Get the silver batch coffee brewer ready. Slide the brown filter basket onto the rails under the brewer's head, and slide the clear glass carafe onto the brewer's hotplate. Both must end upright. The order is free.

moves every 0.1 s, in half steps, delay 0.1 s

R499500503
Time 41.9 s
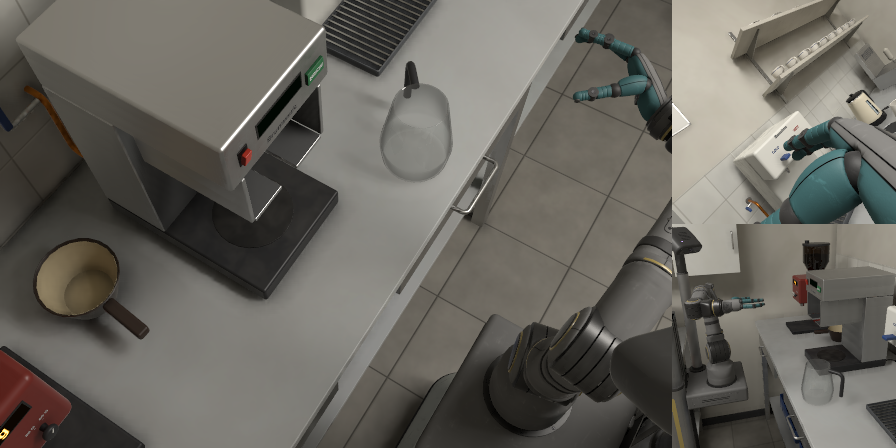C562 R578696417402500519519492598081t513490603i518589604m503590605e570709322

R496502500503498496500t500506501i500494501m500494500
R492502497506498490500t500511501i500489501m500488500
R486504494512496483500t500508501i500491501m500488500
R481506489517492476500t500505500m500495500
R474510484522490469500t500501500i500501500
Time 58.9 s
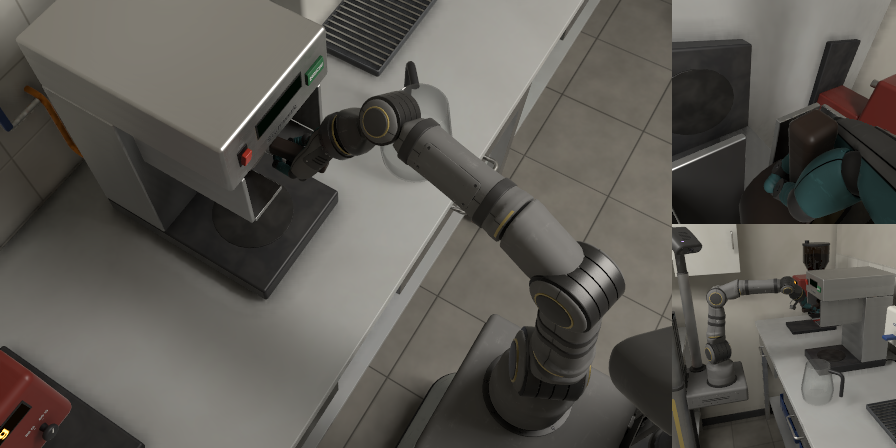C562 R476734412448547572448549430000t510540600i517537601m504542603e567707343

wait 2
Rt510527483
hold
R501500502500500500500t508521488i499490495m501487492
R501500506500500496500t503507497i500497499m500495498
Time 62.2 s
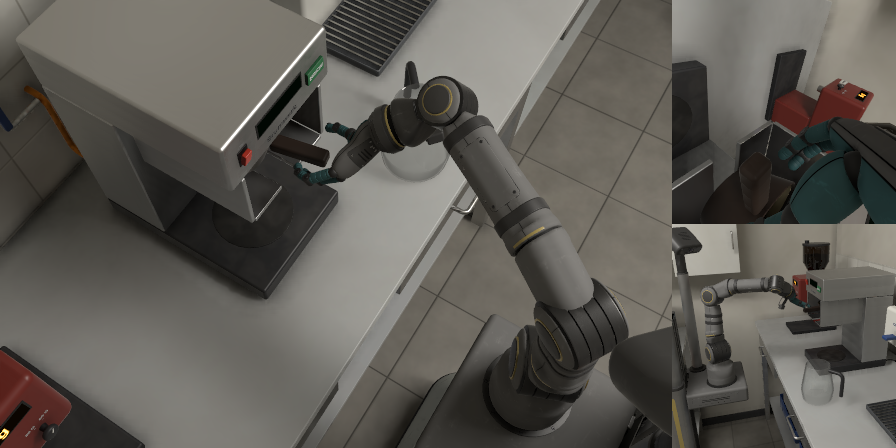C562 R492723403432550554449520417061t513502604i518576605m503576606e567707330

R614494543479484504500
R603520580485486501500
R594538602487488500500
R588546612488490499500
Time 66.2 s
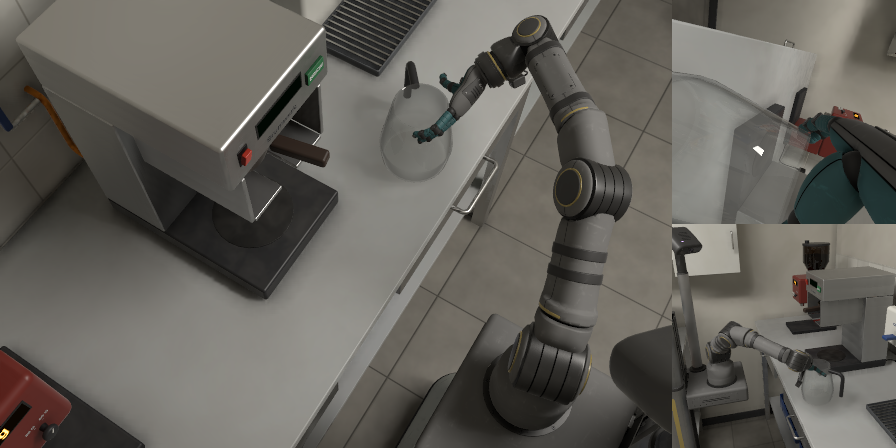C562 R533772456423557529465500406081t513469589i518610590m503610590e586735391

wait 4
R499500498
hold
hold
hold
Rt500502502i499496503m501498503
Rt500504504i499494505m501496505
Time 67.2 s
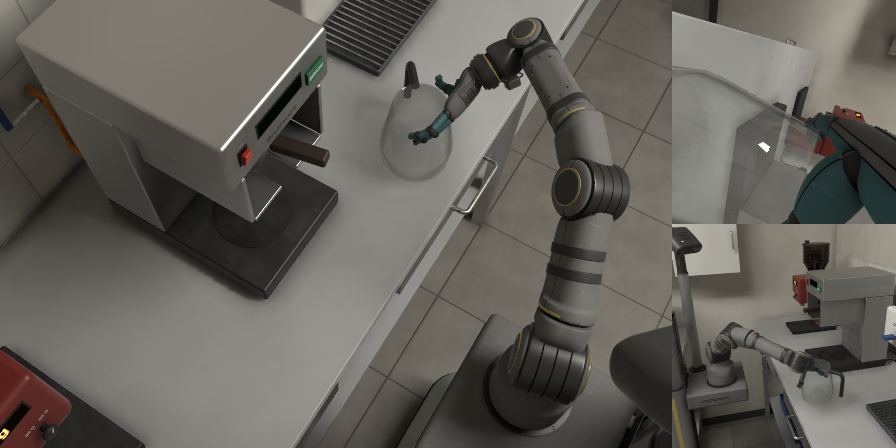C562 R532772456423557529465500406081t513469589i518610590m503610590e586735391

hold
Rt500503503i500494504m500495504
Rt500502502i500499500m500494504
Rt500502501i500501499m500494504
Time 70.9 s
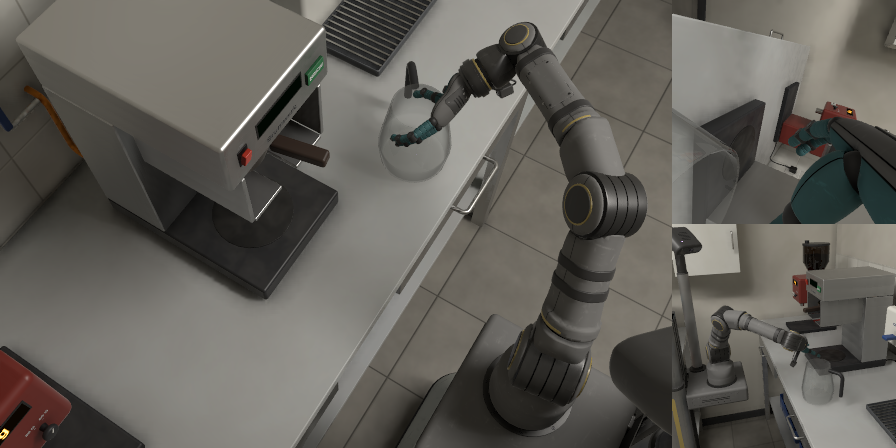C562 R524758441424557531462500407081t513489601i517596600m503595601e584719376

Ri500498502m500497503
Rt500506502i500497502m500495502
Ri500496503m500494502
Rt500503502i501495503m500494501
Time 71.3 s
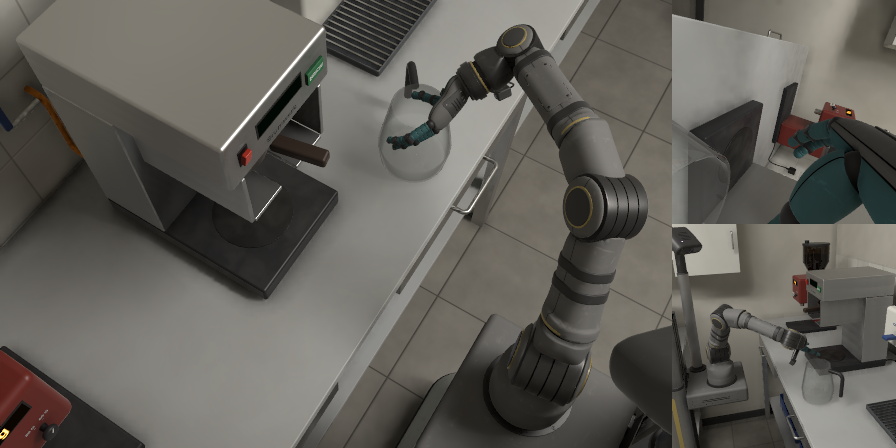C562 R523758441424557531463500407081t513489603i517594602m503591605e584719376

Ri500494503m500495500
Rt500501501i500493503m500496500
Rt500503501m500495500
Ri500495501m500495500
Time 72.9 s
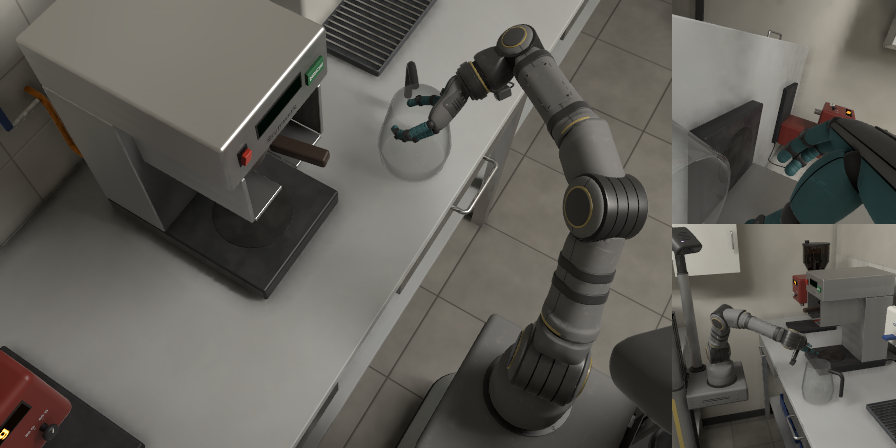C562 R523758441424557531463500407051t513505605i517571606m504566605e584719376

Ri500496500m500495500
Rt500504500i500496500m500495500
Rt500504500i500495500m500495500
Rt500504500i500495500m500495500
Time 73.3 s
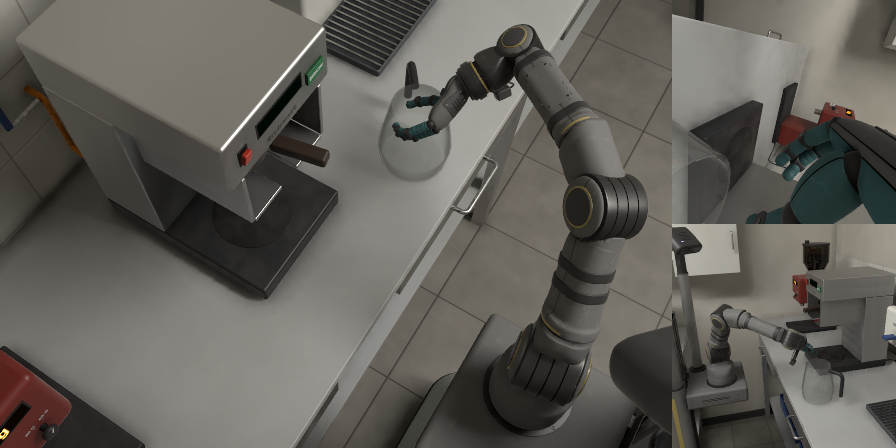C562 R523758441424557531463500407042t513509605i517567606m504560605e584719376

Rt500505500i501494500m500495500
Rt500505500i501494500m500495500
Rt500505500i500494500m500495500
Rt500505500i500494500m500495500
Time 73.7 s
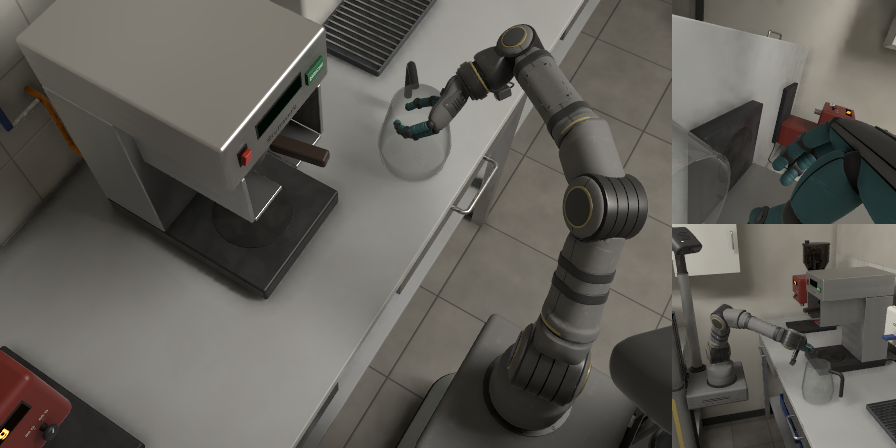C562 R523758441424557531463500407030t513514605i518560606m504554605e584719376

Rt500506500i500494500m500495500
Rt500506500i500494500m500495500
Rt500506500i500494500m500495500
Rt500506500i500494500m500494500
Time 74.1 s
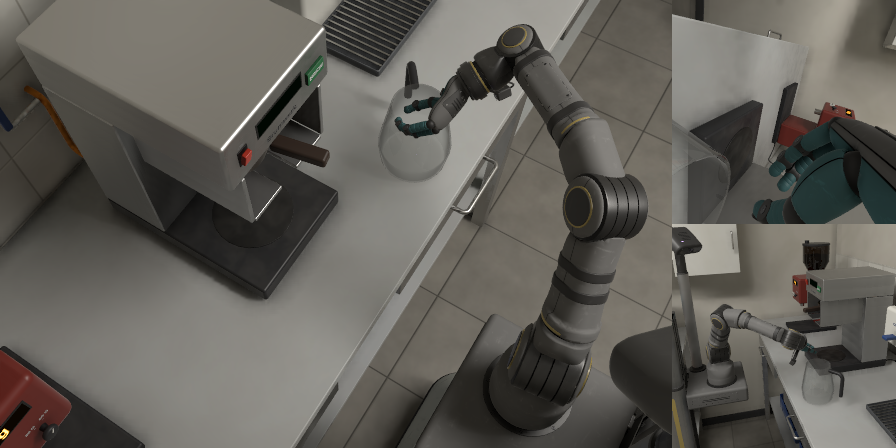C562 R523758441424557531463500407017t513521605i518553606m504548606e584719376

Rt500506500i500493500m500494500
Rt500506500i500493500
Rt500506499i500493499
Rt500501500i500502500m500507500
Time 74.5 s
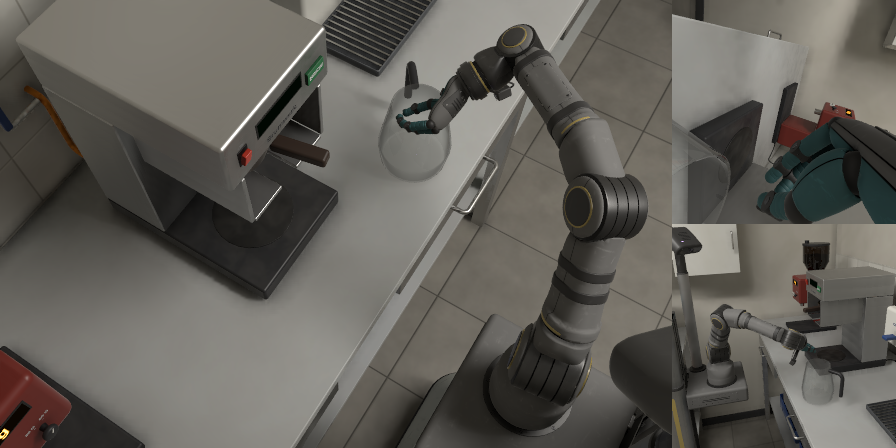C562 R523758441424557531463500407004t513527605i518545606m504542606e584719376

Rt500494500i500512500m500513501
Rt500487500i500519500m500516501
Rt500483500i500519500m500516500
Rt500482500i500518500m500516499
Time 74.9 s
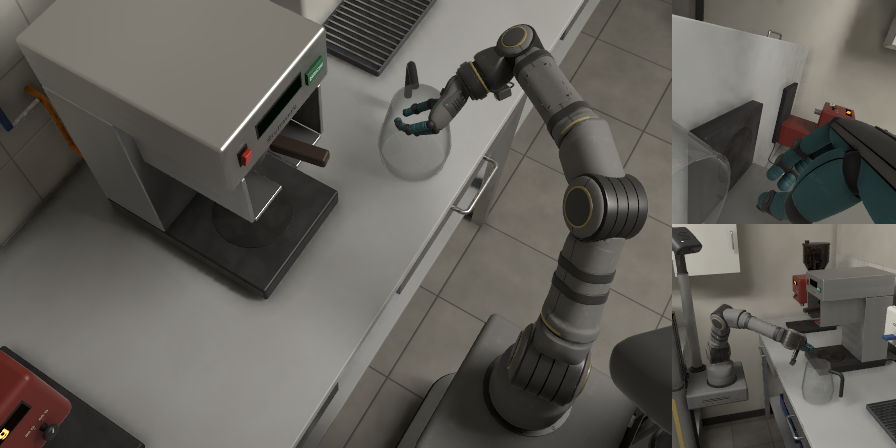C562 R523758441424557531463500407022t513521605i518557606m504555606e584719376

Rt500481500i500518500m500517500
Rt500481500i500520500m500520500
Rt500481498i500516499m500521499
Rt500484495i500518494m500518497
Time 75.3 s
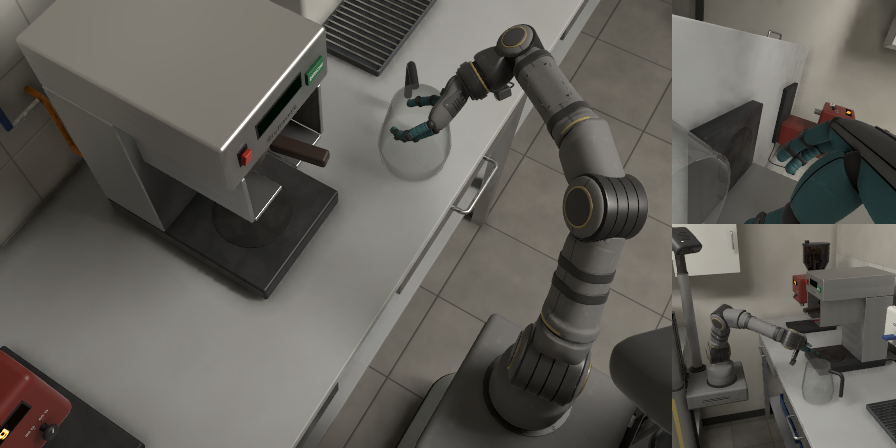C562 R523758441424557531463500407069t513498605i518581606m504577606e584719376

R501500502t500484493i500515493m500519493
R514504511t500483491i500520488m500520489
R532508519t498483488i500518488m500519488
R555514533t500488491i500513490m500512491
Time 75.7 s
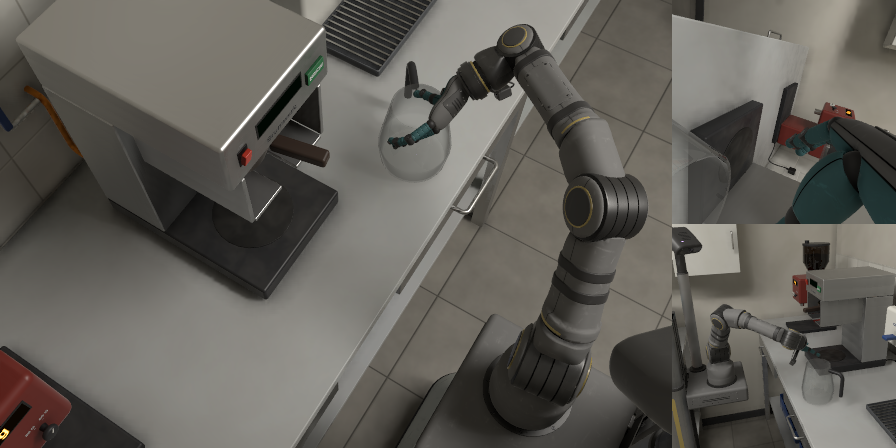C562 R524758442424557531463500407081t513478597i518599600m504602598e585720377

R568520542500502500500i500508492m500506495
R564530551t501498497i500504494
R549542552t500499498
R516550546
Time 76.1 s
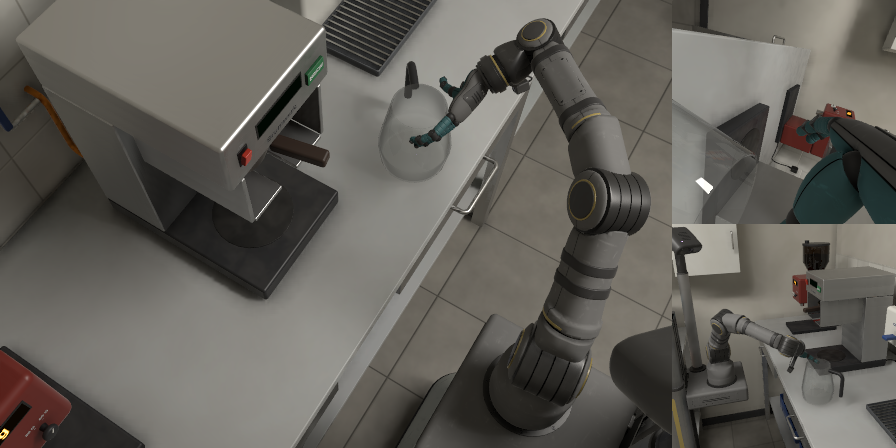C562 R535762448424557531462500407081t513469590i518609591m504610591e588726383

R486552534
R469546523e498530528
R467538514
R478522509
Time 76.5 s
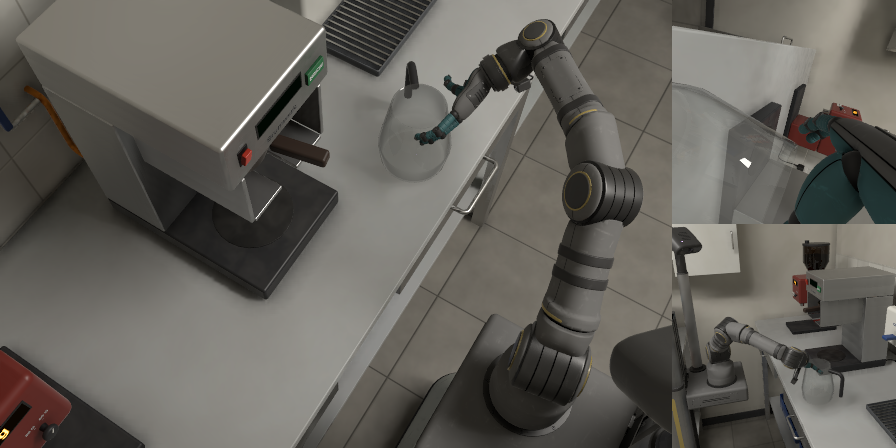C562 R533770454424557531462500407081t513469589i518610589m504611591e588731388

hold
hold
hold
Ri500497502m500497502
Ri500495504m500495504
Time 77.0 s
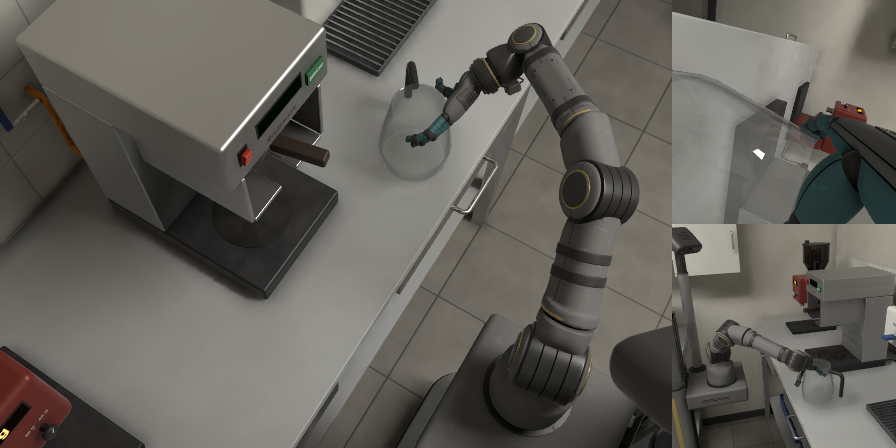C562 R532772455424557531462500408081t513469589i518609590m504610591e588732389

Rm500495504
Ri500497503m500495504
Ri500497503m500495504
Ri500497503m500495504
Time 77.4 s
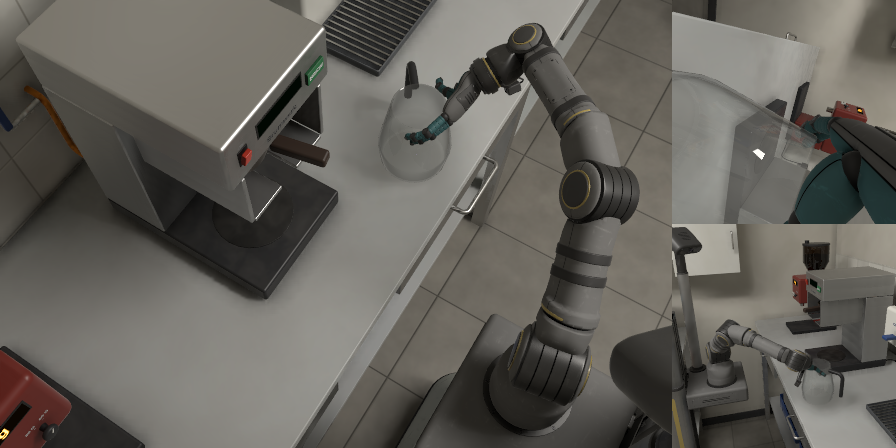C562 R532772455424557531462500408081t513469589i518605594m504604596e588732389

Ri500496503m500495503
Ri500495503m500495503
Ri500495503m500495503
Ri500495503m500500501
Rt500501501i500501500
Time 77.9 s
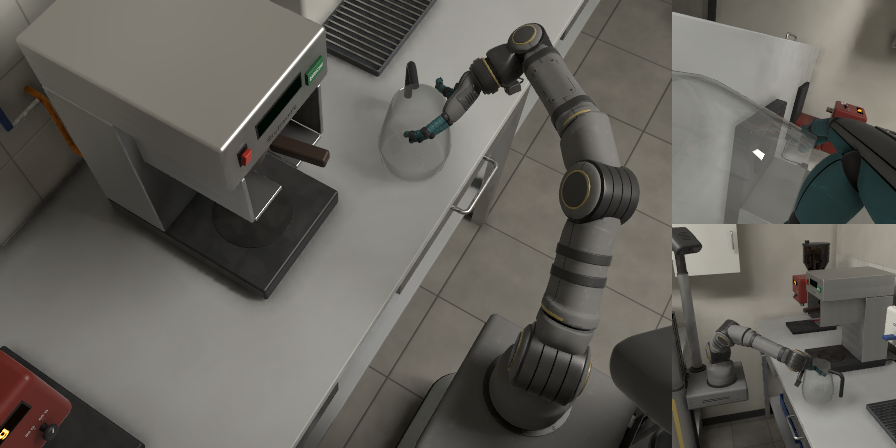C562 R531772455424557531462500408081t513469589i518599598m504598600e588732389

R498502501t500508506i500496501m500497500
Rt500511508i500493503m500494501
Rt500505504i500496502m500496501
Rt500503502i500496502m500496501
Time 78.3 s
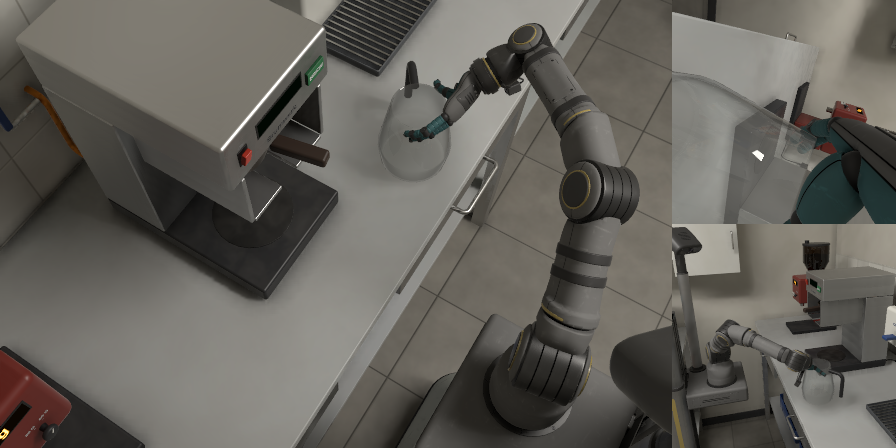C562 R532772455424557531462500407081t512472591i517598599m503597601e588732389

Rt500501500i500495502m500495501
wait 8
Rt500502501i500496502m500496502
hold
hold
Rt492505505i501494504m500489504
Rt492506506i502494504
Rt494506505
Rt501503502m501492502
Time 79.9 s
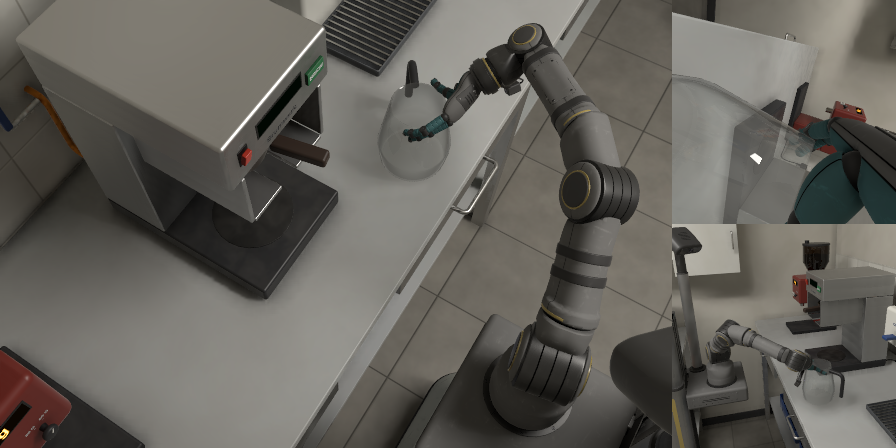C562 R531772454424557531462500407081t506476596i518597600m503594603e588732389

Rt504499500i500494503
R499502503t505498499
hold
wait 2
R496502502500508500500
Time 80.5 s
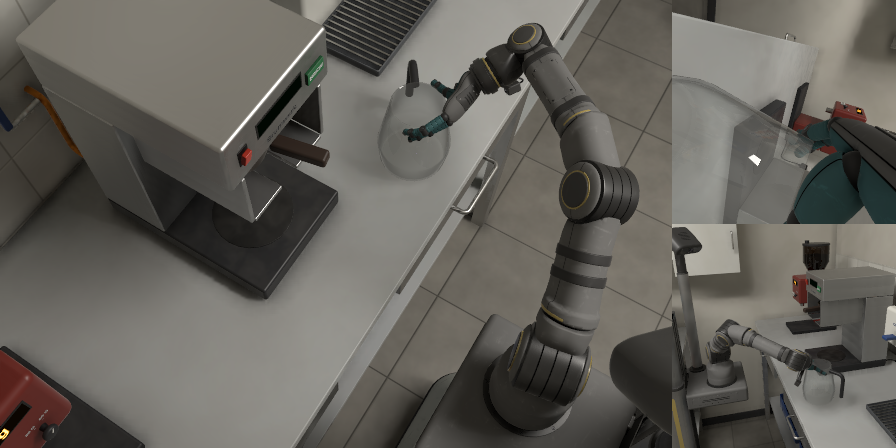C562 R531772454424557531462500407081t510474595i518597601m503593604e588732389

R496502502500516500500
R494500501500526500500
R493500499500534500500
R488500499500540500500
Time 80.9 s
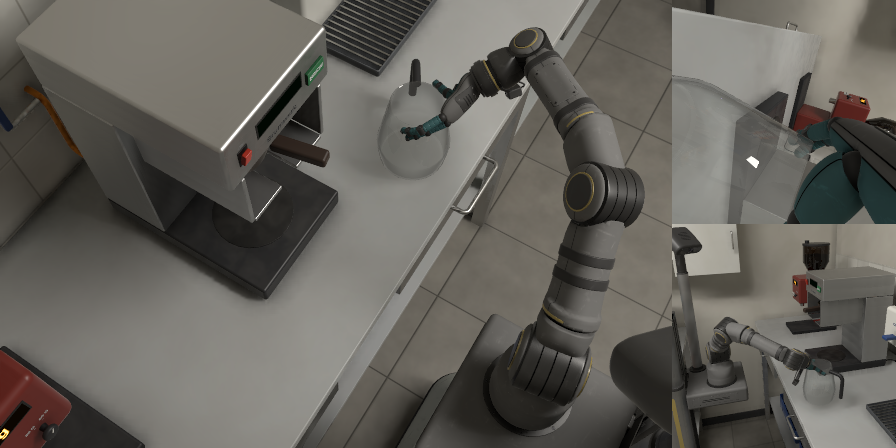C562 R531772455428557539452500412081t510474595i518597601m503593604e589728385

R487500497500546500500
R487500497500548500500
R487500497500550500500
R488500499500550500500
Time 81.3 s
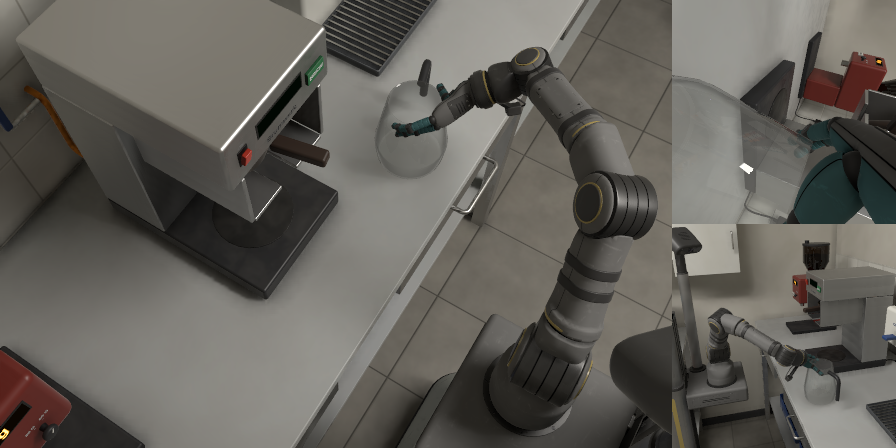C562 R529771455440557556431500427081t511474595i518596601m503593604e588720376

R487500502500550500500
R487500500500548500500
R487500500500548500500
R487500500500548500500
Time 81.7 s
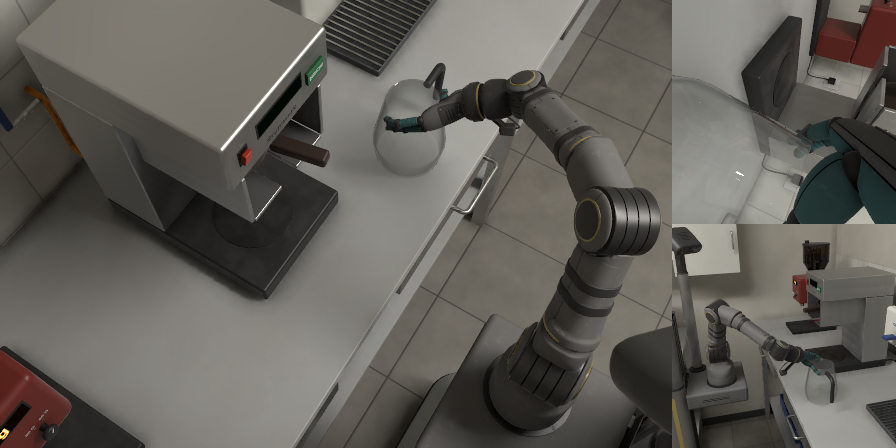C562 R528771455457557570414500448081t511474595i518596601m503593604e585714367

R486500503500548500500
R486500503499550498500
R486500503499550498500e477482458
R484502504499548498500e494488467
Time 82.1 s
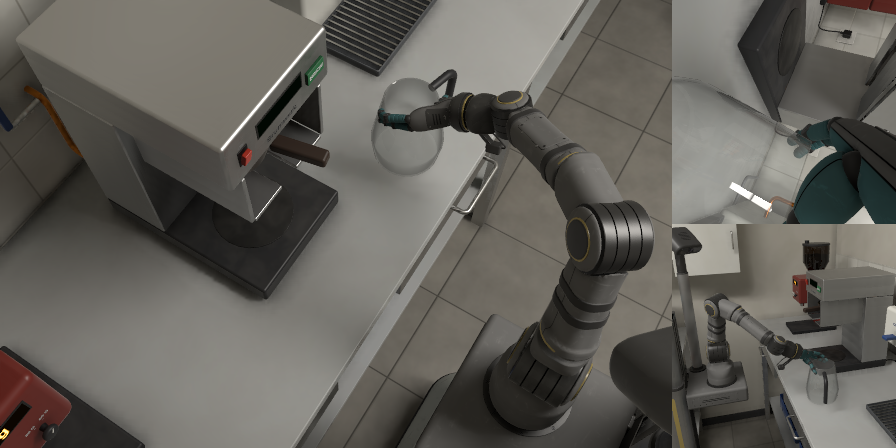C562 R526771456478558579404500473081t511474595i518596601m504592604e579710359

R487506505500548500500e529498486
R485508505500548500500e571516511
R486504503500548500500e610540541
R487500505500550500500e613554559
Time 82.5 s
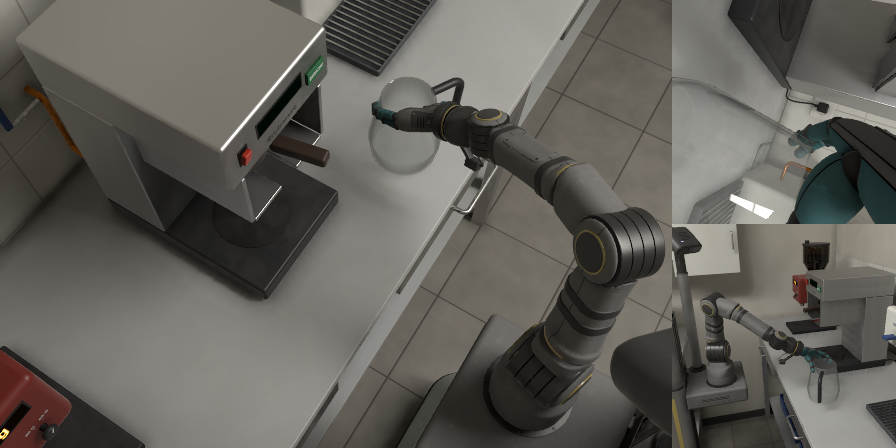C562 R525772456500558581400500500081t507475595i517596601m502593603e587711359

R487496509502550499500
R487496513502550499500e521526545
R487496513503550501500t503500500e471502526
R486498512503550501500e449492519
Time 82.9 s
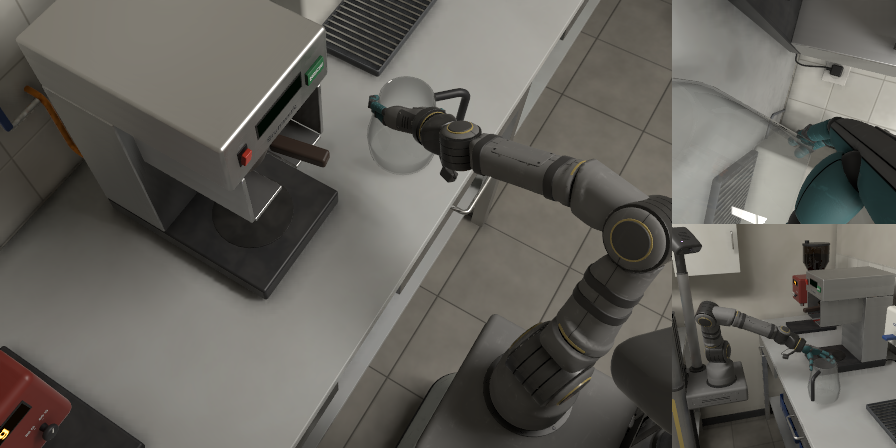C562 R524772457522558578404501526081t509474595i518596601m503593604e593715365

R486498512503548501500t501501500e446496521
R487498509502544499500e452500524
R488498506502538499500
R489500505502532499500
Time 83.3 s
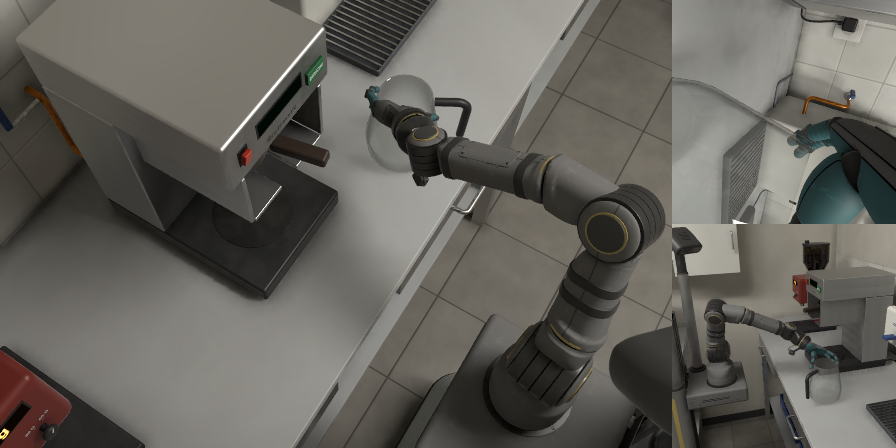C562 R523771458541558571413500550081t510475595i518595601m503592604e585715369

R491500505500524500500
R494500505500516500500
hold
hold
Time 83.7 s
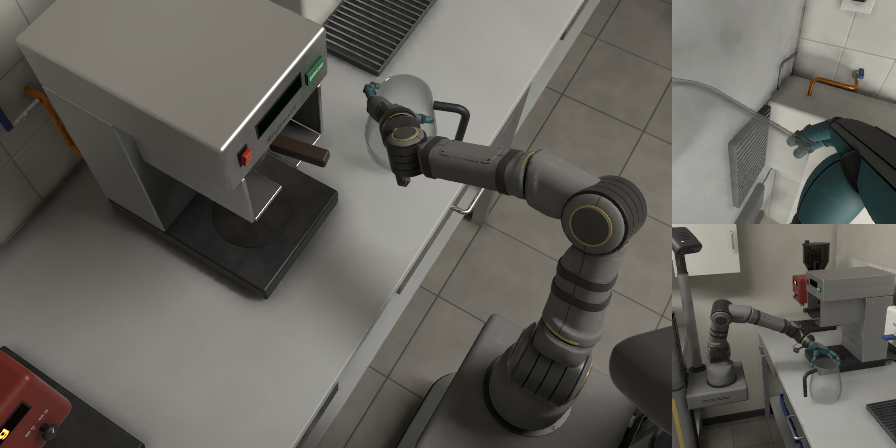C562 R522771459548558566419500559081t510475595i518595602m504592604e582716372

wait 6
Ri500498501m500497500
Ri500499500m500501500
Rt500499499i500501499m500501499
Rt500498498i500501499m500502499
R499502503t500497497i500503498m500502498
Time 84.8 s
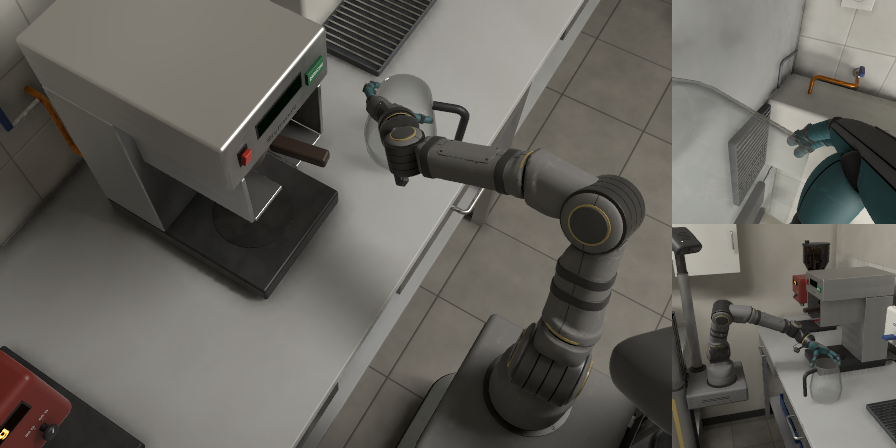C562 R522771459549557566419500559081t510475594i518596601m504594603e582716372

Rt500497497i500503498m500503498
Rt501495495i500509493m500511492
Rt502496496i499511491m500515490
Rt502497496i499509493m500512491
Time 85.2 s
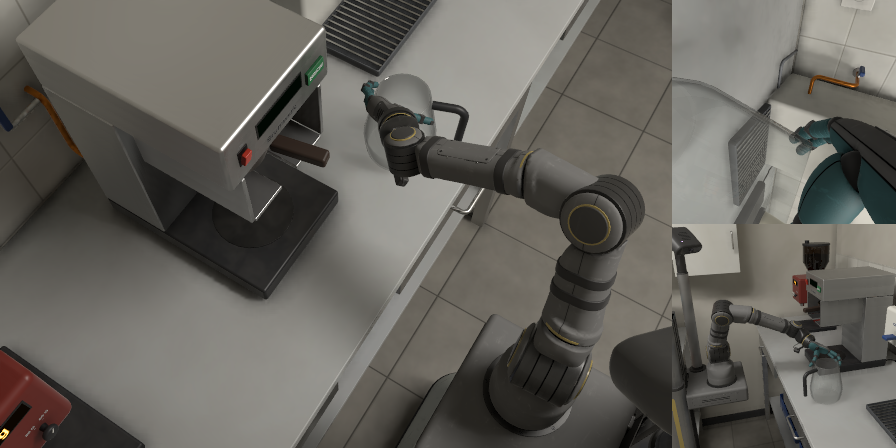C562 R522771459549557566419500559081t510470590i519601597m504601598e582716372

Rt504498497i499507494m500507494
Rt504499498e496496496
Rt504499499i500502498e482488482
R498502501e469480471
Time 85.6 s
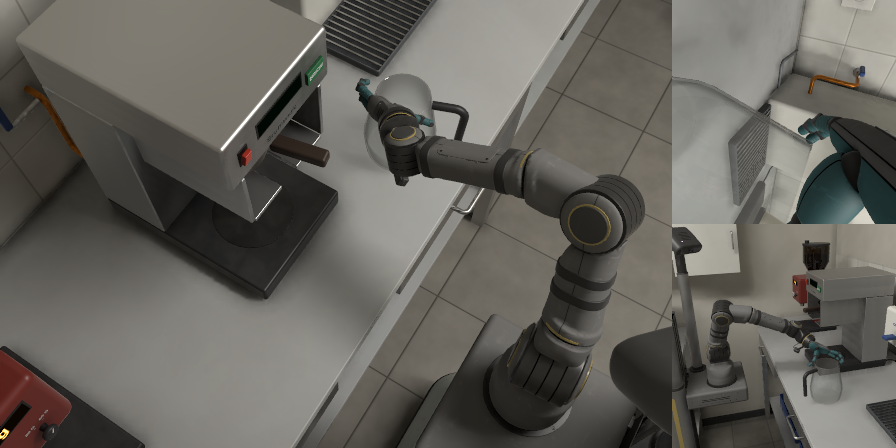C562 R522771459549557566419500559081t512469588i517610590m504610591e581715371

Rt504499499e462478465
R496496493e460478457
R491484478502496499500e464474442
R486470460504490498500
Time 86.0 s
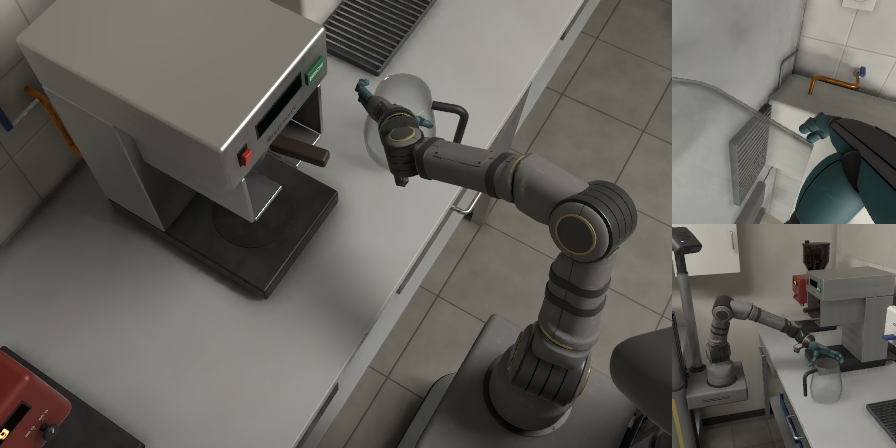C562 R522772458549557566419500559081t515468588i518610589m503610590e575712365

R487460444505480497500t499500500
R492464444507472496500t498500500
R499476458510468497500t498500501
R506490477510470497500t498500501
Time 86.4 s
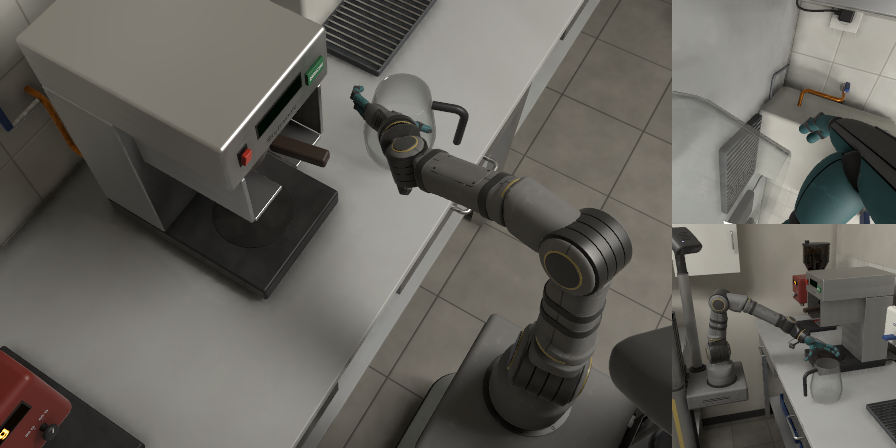C562 R520765451542554573413500550081t514469588i518610589m503610590e569707347

R512498487508470498500
R516502492508472498500
R515502490508472498500
R514502493508474498500
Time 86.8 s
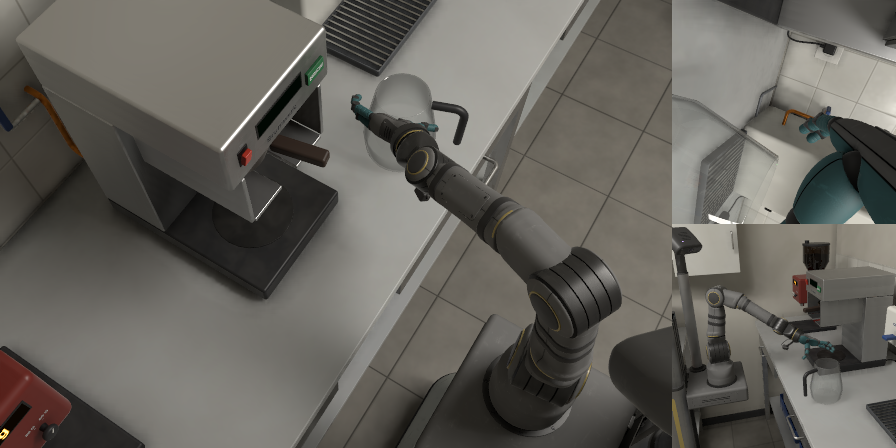C562 R521764448529549582406498535081t513468589i518610589m503610590e567707339

R514500493508472498500
R517500494509468500500
R516498492511464499500
R518500491513458498500
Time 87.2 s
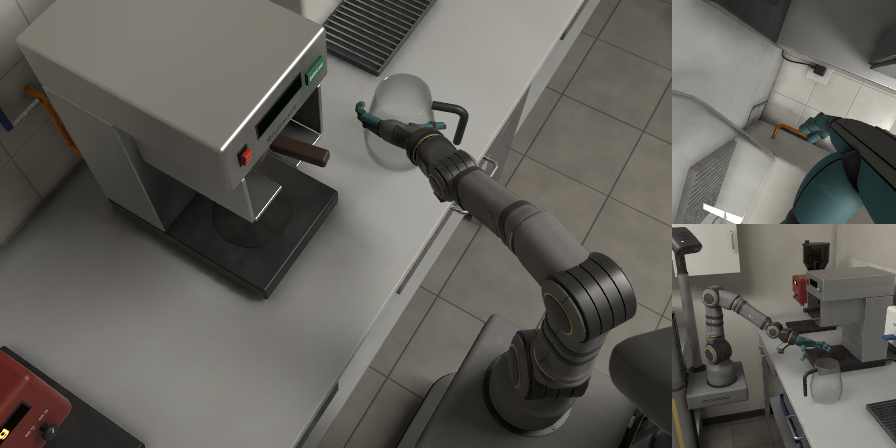C562 R523764447516544588402497519081t513468589i518610589m503610590e572707339

R520500490513454498500
R521502489514452497500
R525504487514450497500
R536506491514450497500
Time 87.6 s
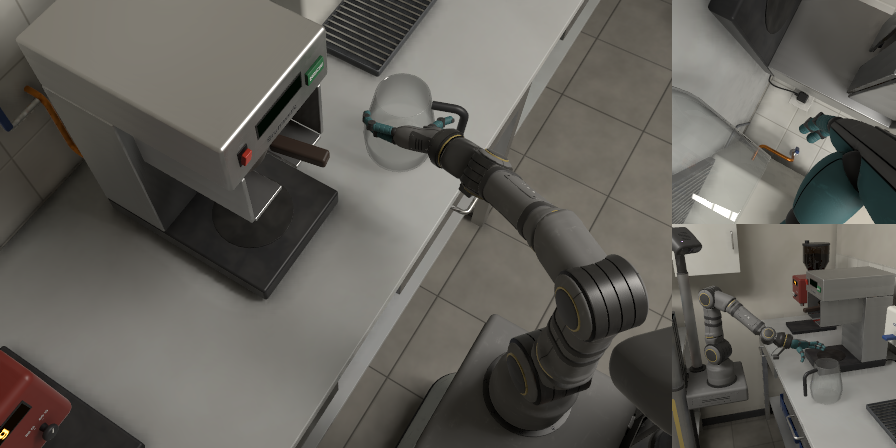C562 R525763446494537593400498494081t513468589i518610589m503610590e574706339

R550510493515450499500
R577518497513452500500
R600526499514452502500
R623534503513456503500
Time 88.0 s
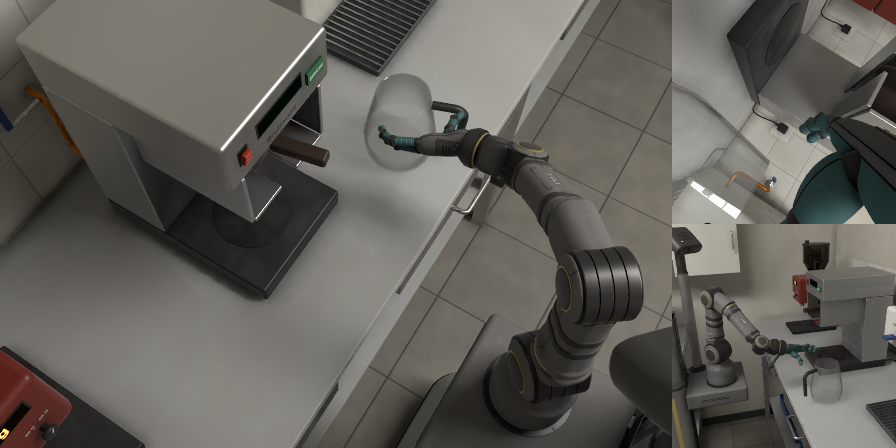C562 R533765444469530590405500467081t513468589i518610589m503610590e574707347

R632542505513458504500
R632548509512460505500
R619552514512458505500
R584552520512460505500
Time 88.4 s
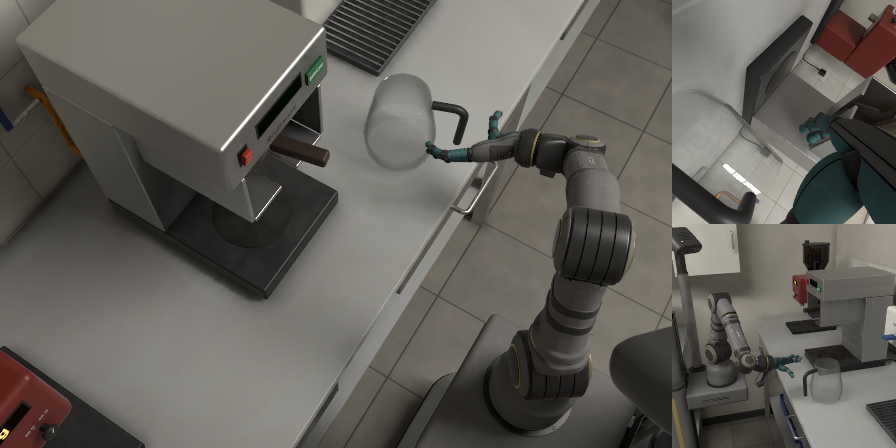C562 R553771444447523582416501446081t513468589i518610589m503610590e576712365

R548550523511462504500
R514544522511468504500
R497534520508474503500
R491522513505482502500
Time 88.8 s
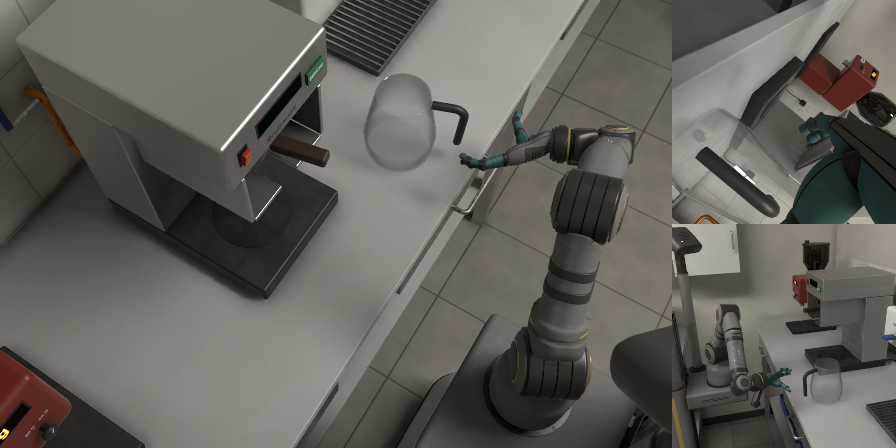C562 R561779447431517570429502430081t513468589i518610589m503610590e579721380

hold
hold
hold
hold
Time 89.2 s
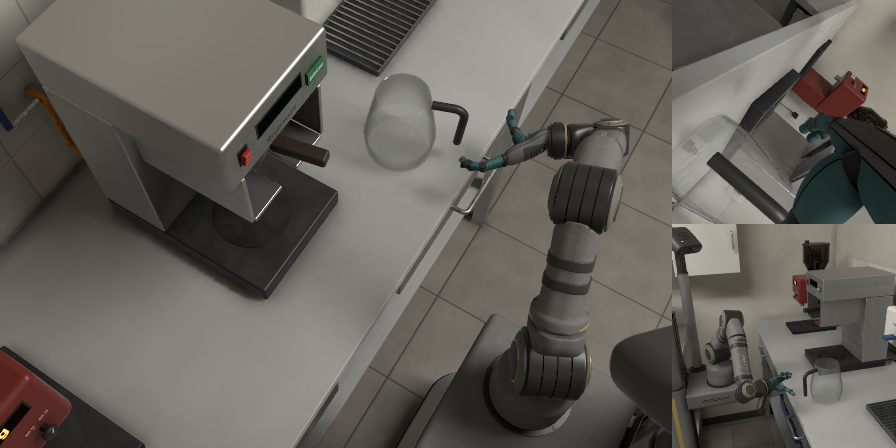C562 R560781448427516566433503426081t513468589i518610589m503610590e580723382

Rt504503502
Rt528521509i502503498m500502501
Rt551549505i503506496m500510500
Rt552576488i504508494m500515497
Rt524589470m500513496
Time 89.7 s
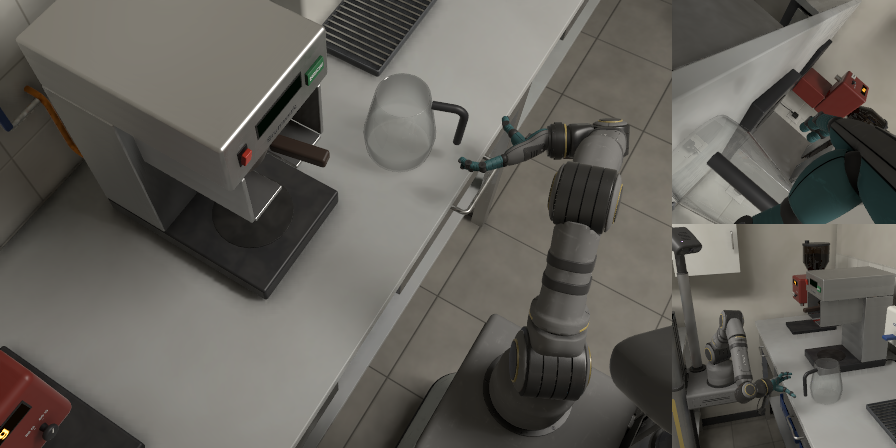C562 R560781448427516566433503426081t551496598i520615587m503617591e580723382

Rt490577465i502504497m500508496
Rt478547478i501503498
Rt483519491i500499501
Rt492506498i499485510m500492507
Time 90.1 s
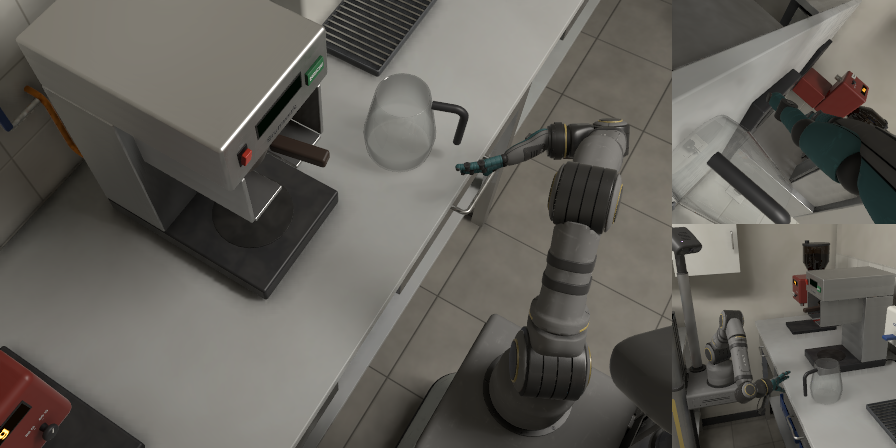C562 R560781448427516566433503426030t556582563i522621582m503629586e580723382

Rt499500502i498465512m500471515
Rt502497503i498456505m501456510
Rt500497504i498464495m501458501
Rt503496503i499482495m500472496
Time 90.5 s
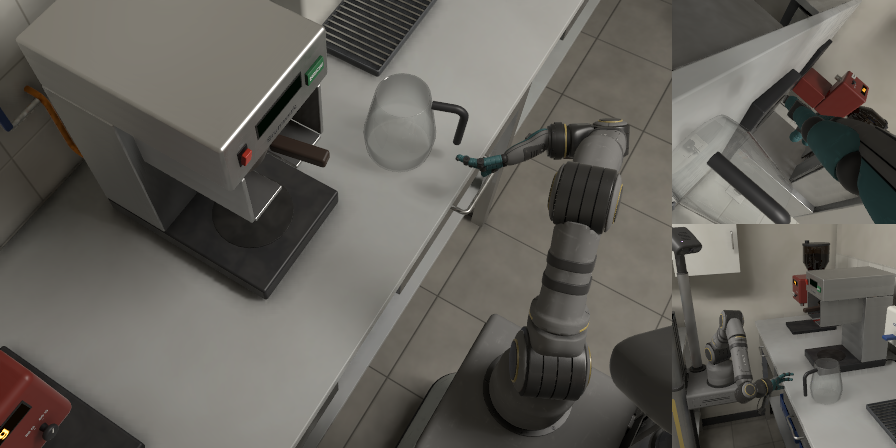C562 R560781448427516566433503426000t554583565i520580594m504593600e580723382

Rt502498501m500487497
Rt501498501i500497498m500492497
Ri500498498
R490500507
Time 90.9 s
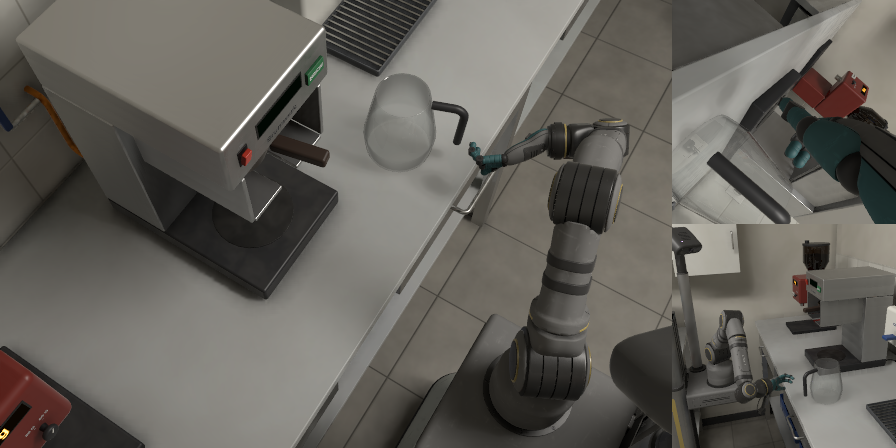C562 R560781448427516566433503426000t555580567i519568589m504572594e580723382

R476500519
R457500535
R441500548
R437500557
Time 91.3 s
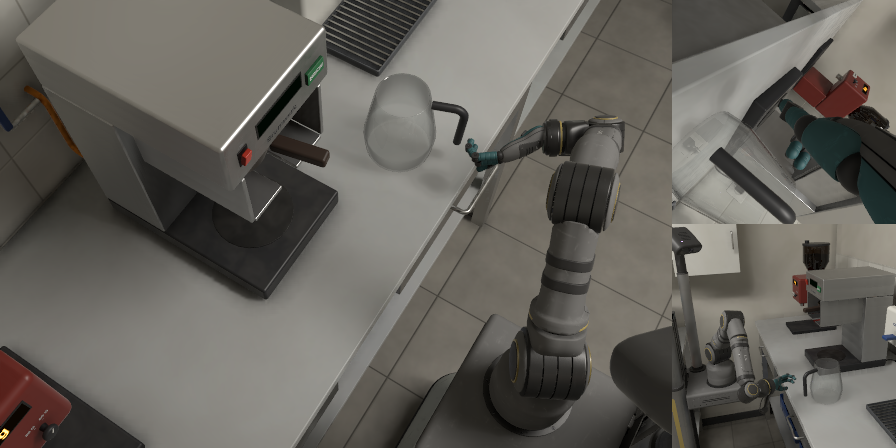C562 R556781451427516566433503426000t554580567i519567588m504571593e578724384

R445498559
R463498555
R486498547
R501498533
